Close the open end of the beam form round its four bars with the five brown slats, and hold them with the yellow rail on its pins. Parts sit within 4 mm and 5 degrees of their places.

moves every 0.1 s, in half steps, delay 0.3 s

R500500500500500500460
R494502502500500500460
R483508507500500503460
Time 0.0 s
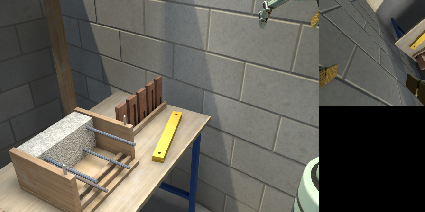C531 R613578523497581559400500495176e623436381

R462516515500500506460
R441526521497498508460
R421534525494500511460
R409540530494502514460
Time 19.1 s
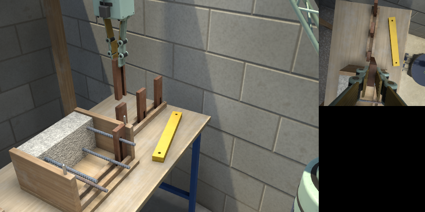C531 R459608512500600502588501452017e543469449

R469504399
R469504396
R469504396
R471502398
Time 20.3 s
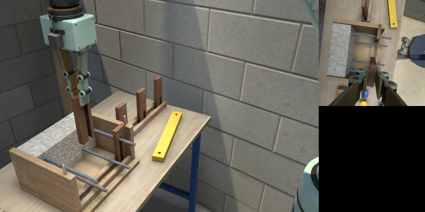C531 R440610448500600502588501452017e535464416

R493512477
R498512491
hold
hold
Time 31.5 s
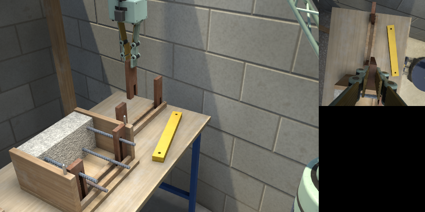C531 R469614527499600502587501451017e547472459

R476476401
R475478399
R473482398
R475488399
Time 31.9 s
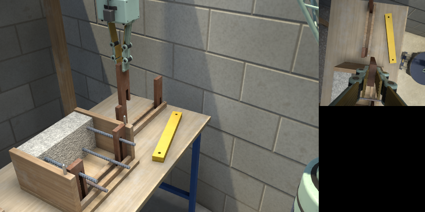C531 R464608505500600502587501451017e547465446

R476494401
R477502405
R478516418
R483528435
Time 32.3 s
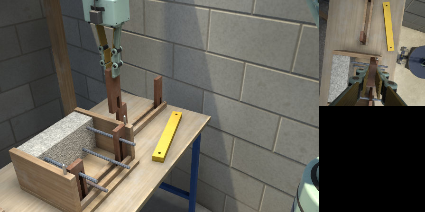C531 R458605483500600502587501451017e548461434

R490538458
R496538480
R499530493
R500520497
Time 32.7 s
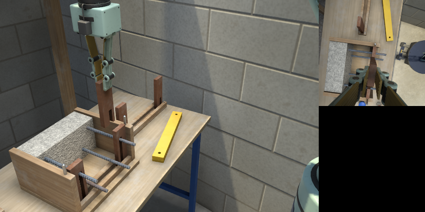C531 R454609466500600501587501451017e545460426

hold
R499502501
hold
hold
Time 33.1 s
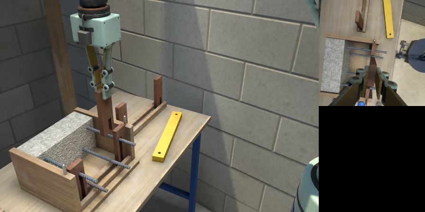C531 R454615464500600500587500451017e542461426

R501510501
R503522503
R500532503
R501536501
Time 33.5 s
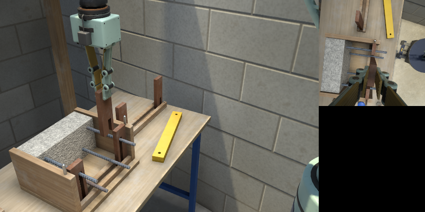C531 R454615465500600500587500451017e542462426

R501550501
R501564501
R500576503
R503582503
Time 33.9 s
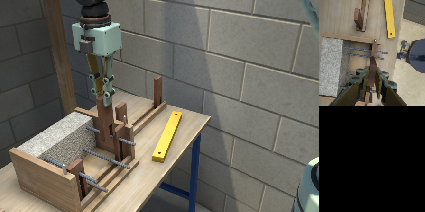C531 R454622465500600500587500451017e539464428

R503576503
R501564501
R503552500
R501544501
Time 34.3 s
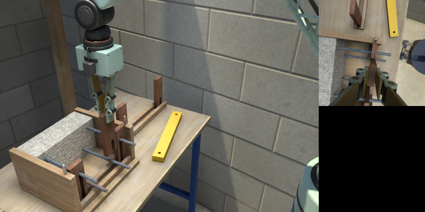C531 R454640466500600500587500451017e531470432

R500540500
R500542500
R500540500
R500534500
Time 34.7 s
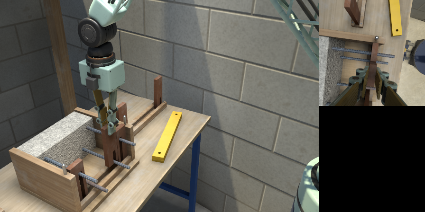C531 R454651466500600500587500451017e525476435

R500526500
R501516499
R501506499
hold
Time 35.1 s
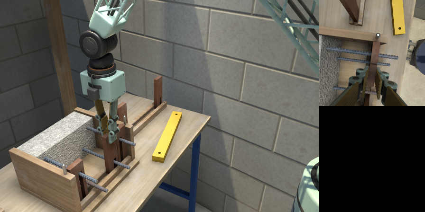C531 R454660466500600500587500451017e520481437

hold
R499502501500500500510
hold
hold
R500502500500500500500
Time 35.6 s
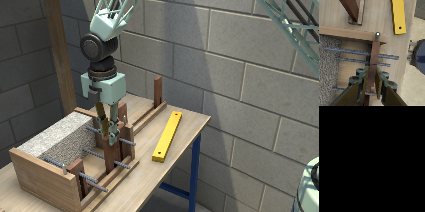C531 R454661466500600500587500451017e519482437

hold
hold
R500498500500500500523
R500488500
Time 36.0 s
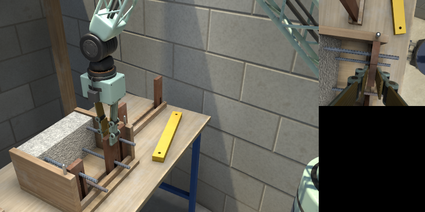C531 R454661466500600500587500452027e519482437

R500474500
R501452501
R504436507
R514436531501500504500
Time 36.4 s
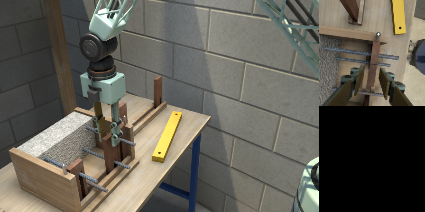C531 R454660466500600500587500452050e519482437

R522446558504500507500
R529460578506500510500
R535468587509500516500
R538476594514500519500
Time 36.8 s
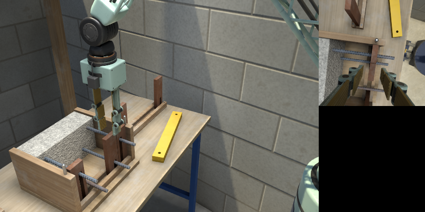C531 R456648469498600501587502452050e527474436

R540480596519500521500
R537486596521502521500
R538488597520502520500
R537490596520502517500
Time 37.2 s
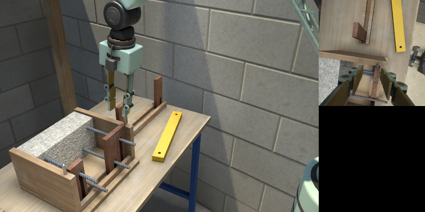C531 R463640487487599507587515452050e540468441

R538492597521502511500
R540494596517502507500
R540496599513502502500
R542496602510502499500
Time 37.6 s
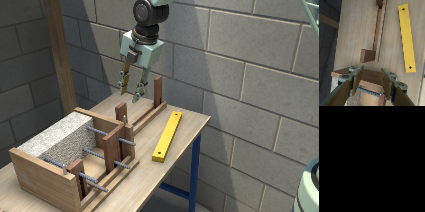C531 R471638509472594520582534455050e551464448

R541498600510502499500
R542498602511502498500
R544500600510502496500
R544500600509502498500
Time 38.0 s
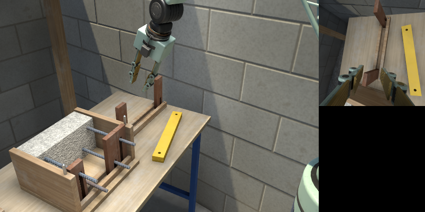C531 R479636529469591528581540457050e556465456

R545502602509504498500
R542504599510504499500
R541508597511502498500
R540510590509502498500
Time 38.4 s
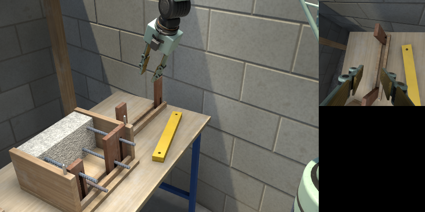C531 R488636551471590533581542459050e560468466

R532512578507502499500
R528516561506502498500
R521520545506502498500
R513518526
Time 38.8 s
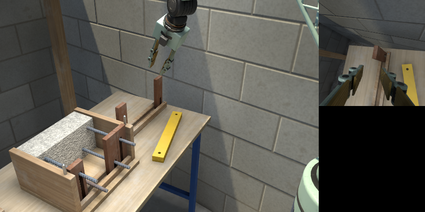C531 R496637571472588538581543460050e564473476

R508516515
R502508506501500499500
R501502501
hold
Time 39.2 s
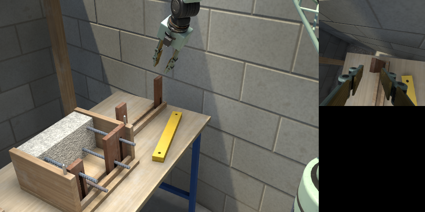C531 R500640581474588540581542460050e564477482

hold
R494504508497500497500
R489510518493500495500
R486520523484500491500
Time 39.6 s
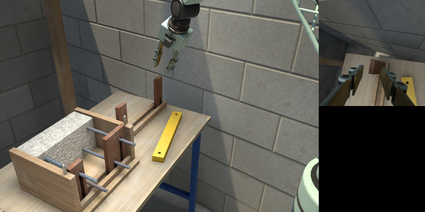C531 R501642582474588540582542461050e564478483

R484522525477500486500
R483522526471500483500
R486526520470500481500
R489530518473500481500
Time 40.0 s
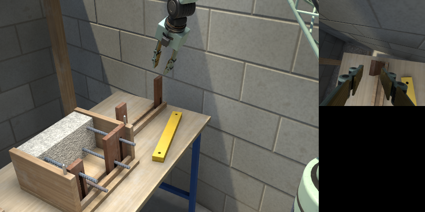C531 R499644585478591535583536458050e562482487

R491534514474500483500
R494542508477500486500
R498546504482500489500
R499544501492500494500
